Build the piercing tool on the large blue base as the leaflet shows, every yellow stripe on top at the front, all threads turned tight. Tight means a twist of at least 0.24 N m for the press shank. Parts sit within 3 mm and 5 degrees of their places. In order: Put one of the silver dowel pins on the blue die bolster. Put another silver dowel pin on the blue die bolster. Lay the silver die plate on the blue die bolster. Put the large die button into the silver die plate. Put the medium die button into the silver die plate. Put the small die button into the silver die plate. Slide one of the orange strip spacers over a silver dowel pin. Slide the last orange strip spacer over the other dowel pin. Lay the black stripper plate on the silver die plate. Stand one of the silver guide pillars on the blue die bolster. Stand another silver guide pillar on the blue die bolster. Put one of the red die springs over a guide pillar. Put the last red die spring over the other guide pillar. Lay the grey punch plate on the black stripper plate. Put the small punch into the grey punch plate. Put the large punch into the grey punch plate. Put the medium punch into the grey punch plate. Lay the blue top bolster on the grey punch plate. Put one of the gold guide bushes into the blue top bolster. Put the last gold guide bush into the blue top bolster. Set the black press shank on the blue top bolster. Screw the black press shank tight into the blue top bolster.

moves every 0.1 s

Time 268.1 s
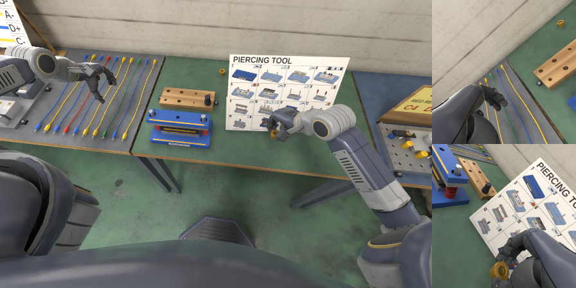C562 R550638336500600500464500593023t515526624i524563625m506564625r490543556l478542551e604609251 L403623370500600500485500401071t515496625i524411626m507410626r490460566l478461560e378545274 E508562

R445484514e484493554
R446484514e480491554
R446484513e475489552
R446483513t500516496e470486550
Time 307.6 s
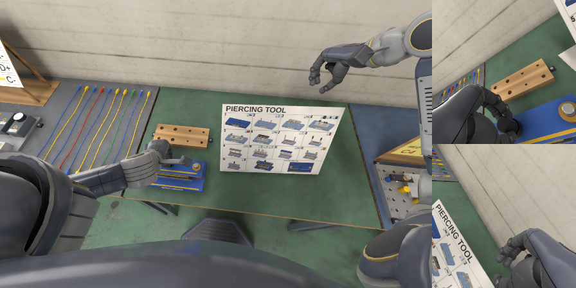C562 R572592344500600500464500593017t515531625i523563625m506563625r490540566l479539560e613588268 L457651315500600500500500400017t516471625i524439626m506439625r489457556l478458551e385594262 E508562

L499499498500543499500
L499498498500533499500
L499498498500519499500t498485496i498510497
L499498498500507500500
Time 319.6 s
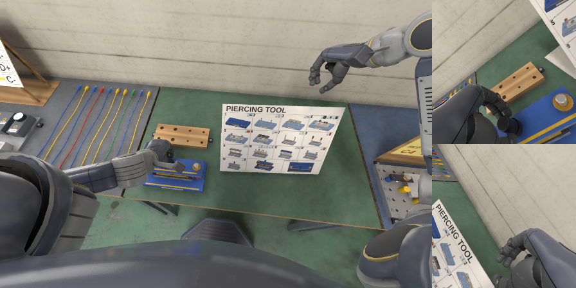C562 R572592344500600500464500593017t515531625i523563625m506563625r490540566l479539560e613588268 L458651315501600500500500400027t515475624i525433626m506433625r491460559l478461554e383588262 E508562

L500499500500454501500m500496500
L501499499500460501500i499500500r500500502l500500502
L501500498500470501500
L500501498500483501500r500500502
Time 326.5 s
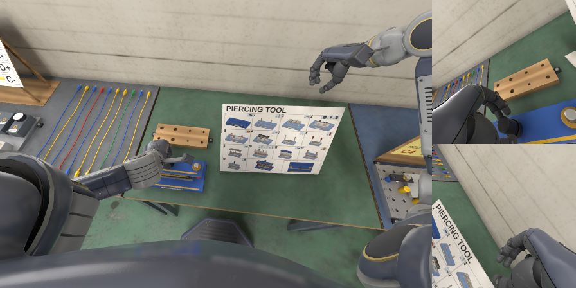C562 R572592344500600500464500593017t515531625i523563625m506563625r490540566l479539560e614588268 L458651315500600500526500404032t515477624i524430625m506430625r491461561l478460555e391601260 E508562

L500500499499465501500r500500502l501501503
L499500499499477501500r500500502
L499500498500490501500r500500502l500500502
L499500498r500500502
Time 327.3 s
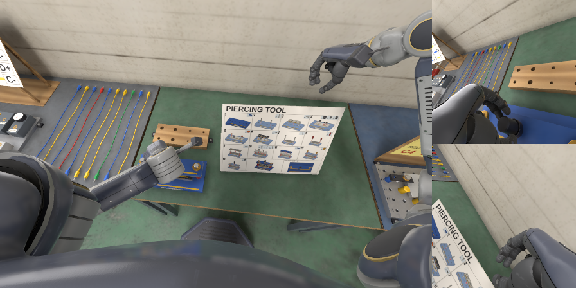C562 R572592344500600500464500593017t515531625i523563625m506563625r490540566l479539560e613588268 L457651315499600500559500419030t516476624i524431626m506430625r490460565l479461559e404615260 E508562

L500500499500504499500i500506500m500505500r500500501
L500500499500505499500t499496500i500506500m500505500
L499500499500509500500t499501500i500506500m500505500
L499500499500514500500i500504500m500505500
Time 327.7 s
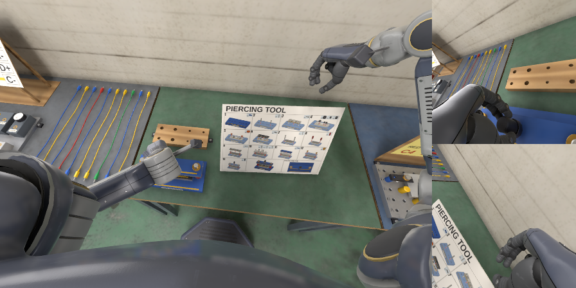C562 R572592344500600500464500593017t515531625i523563625m506563625r490540566l479539560e613588268 L457651315500600500552500414020t515472625i524438626m506437626r490460566l479461560e400611260 E508562

L499500499500521500500t500496499i499502499m500501499
L500500498500529499500t501489497i498504498m500501498r500500498l500500498
L500500498500537499500t501483496i498506498m500503498r500500497
L500500498500544500500t501485496i499507497m500504498r500500497l501500497
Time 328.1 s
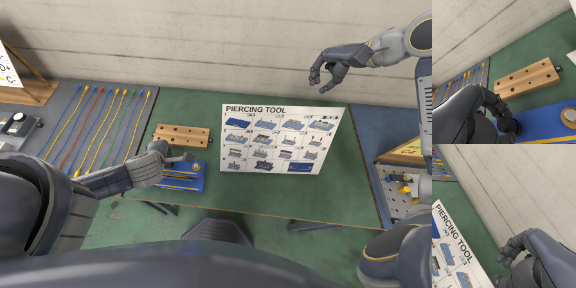C562 R572592344500600500464500593017t515531625i523563625m506563625r490540566l479539560e613588268 L457651315500600499512499401018t516471624i524438626m506438624r490460565l478461558e386595261 E508562

L500499499500542500500i499508497m500505498r500500497
L500499499500534499500i499509497r500500497l501499498
L500499499500522499500t500488496r500500497l501500498
Lr500500497l500500498
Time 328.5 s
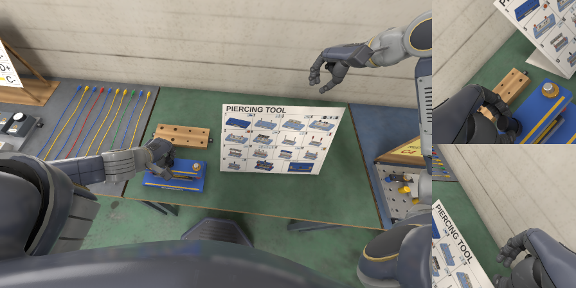C562 R572592344500600500464500593017t515531625i523563625m506563625r490540566l479539560e614588268 L458651314499600499462499408018t516470624i524437625m506438625r490460561l479460555e377571267 E508562

L500499499501502499500
Lr500499497l500500498
hold
Lt499487497r500499498l500499498
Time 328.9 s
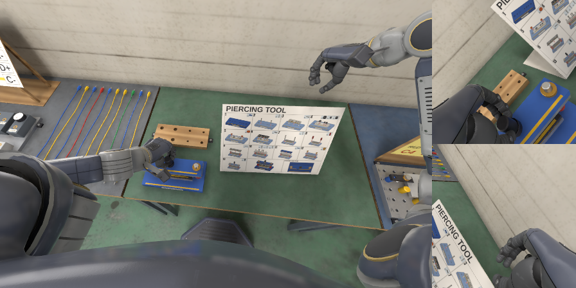C562 R572592344500600500464500593017t515531625i523563625m506563625r490540566l479539560e613588268 L457651315500600500460500408018t516470624i524438625m506438624r490460558l479460553e377571266 E508562

L500499499500499500500t500494499i499504499m500503499r499500500l500500499
L500499499500497500500t501500500i500499500m500500501r500501501l500500501
L500499499500493500500t500501500i500498500m500498500
L500499499500487500500t500502500i500497500m500497500
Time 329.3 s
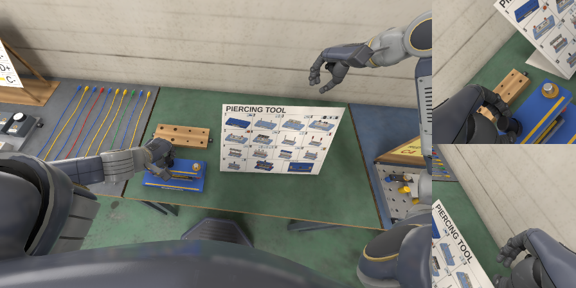C562 R572592344500600500464500593017t515531625i523563625m506563625r490540566l479539560e613588268 L457651315500600500465500406021t516472624i524436626m506437625r490460558l478460553e377573265 E508562

L500499499500479500500t500503500i500496500m500496500e510533493
L500500499500470501500t500505500i500494500m500495500r500500502l500500502
L500500499500462501500t500504500m500496500r500500503
L500499499500455500500t499502500m500497500
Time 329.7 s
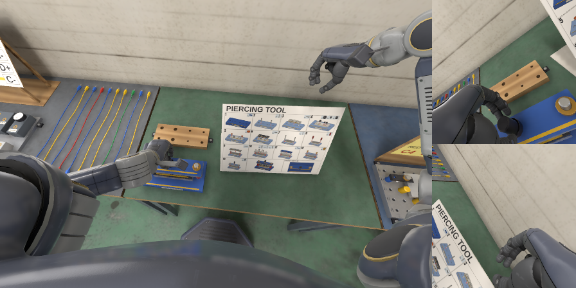C562 R572592344500600500464500593017t515531625i523563625m506563625r490540566l479539560e614588268 L458651315501600500508500400031t516476624i524430626m506431625r490460560l478460555e385593260 E508562

L500499499500456501500r500500502l500500502
L500500499500464501500i499500500r500500502
L500500498500476501500r500500502
L500500498r500500502l501500502
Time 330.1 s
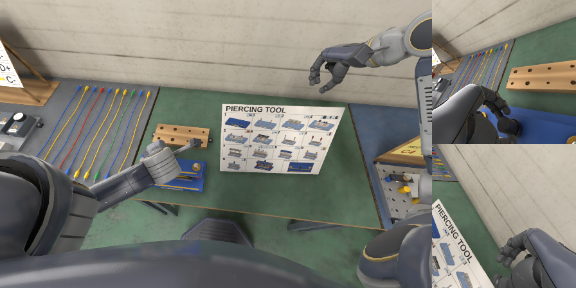C562 R572592344500600500464500593017t515531625i523563625m506563625r490540566l479539560e613588268 L457651315501600500558500418032t515477624i524430626m506430625r490460563l478460557e403614259 E508562

Lr500500502
L499500499500500500500r500500502
Ll500500501
L500500499500501500500t500495500i500505500m500505500r500499501l500501501
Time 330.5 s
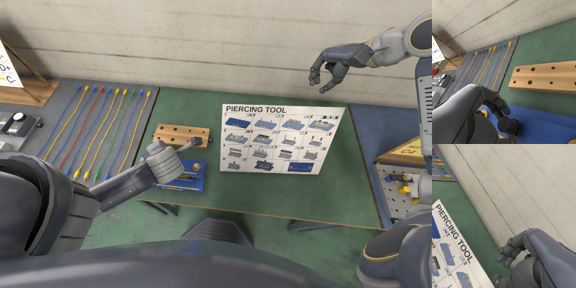C562 R572592344500600500464500593017t515531625i523563625m506563625r490540566l479539560e613588268 L457651315500600500559500420032t515477624i523430626m506430625r490460565l479460558e404615259 E508562

L500500499500502500500
L500500499500504500500i500506500
L500500499500505500500t500496500i500506500m500505500
L499500499500508500500t500496500i500506500
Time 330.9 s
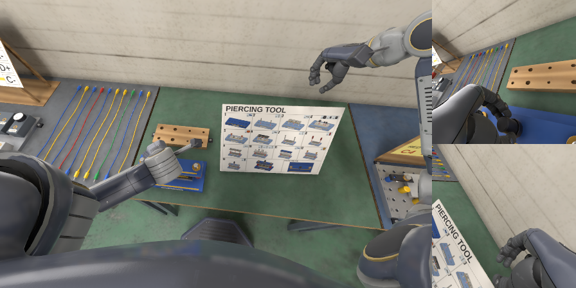C562 R572592344500600500464500593017t515531625i523563625m506563625r490540566l479539560e613588268 L457651315500600500555500417022t515472624i523436626m506436625r490460566l479461559e402613259 E508562

L499500499500514500500t500501500i500501500m500505500
L499500499500521500500t500497499i500503499m500501499
L499500498500529500500t500491497i499505498m500502498r500500498l500499498
L500500499500537499500t500485496i499507498m500503498r500500497l501500497
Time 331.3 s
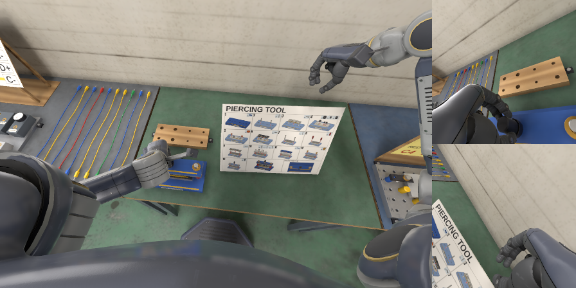C562 R572592344500600500464500593017t515531625i523563625m506563625r490540566l479539560e613588268 L457651315499600500526500404019t516472624i524438626m506438625r490460565l479461559e391601260 E508562

L500500499500544499500t500485496i499508497m500504498l501499497
L500499499500542500500r500500497l501499498
L500499499500534500500m500505499r500500497l500500498
L500499499500522499500l500500498
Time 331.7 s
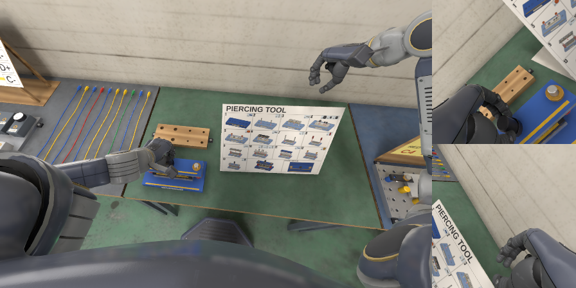C562 R572592344500600500464500593017t515531625i523563625m506563625r490540566l479539560e614588268 L457651315499600499468499405018t516470624i524437625m506438624r491460561l479460556e378575266 E508562

Lr500500497l500500498
L500499499500502500500
Lr499499497l500499498
hold
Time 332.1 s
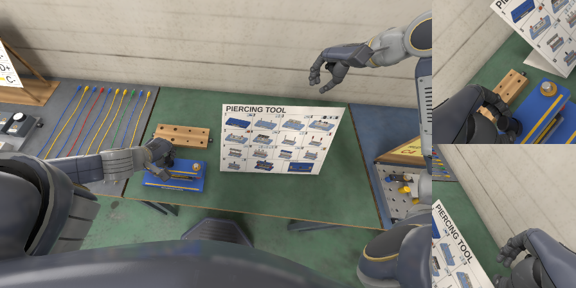C562 R572592344500600500464500593017t515531625i523563625m506563625r490540566l479539560e613588268 L457651315499600499460499408018t516470624i524437625m506438625r490460559l479460553e377571267 E508562

L500499499500499499500t500493498i499504499m500502499r500500499l500500499
L500499499500497500500t500499500i500501500m500501500r501501501l500501501
L500499499500493500500t500501500i500498500m500498500
L500499499500487500500t500503500i500497500m500497500r500500501
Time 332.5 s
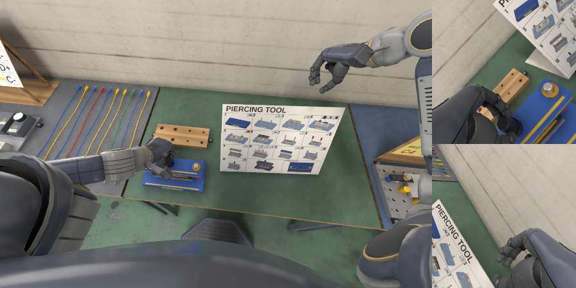C562 R572592344500600500464500593017t515531625i523563625m506563625r490540566l479539560e613588268 L457651315500600499465499406020t516472624i524436626m506437625r491460558l478460553e378573266 E508562

L500499498501479500500t500503500i500496500m500496500
L500500498501470500500t500505500i500494500m500494500r500500502l501500502e518550487
L500500499500461500500t500503500r500500503l500500503
L500500500500454500500r500500504l500500503e541563505
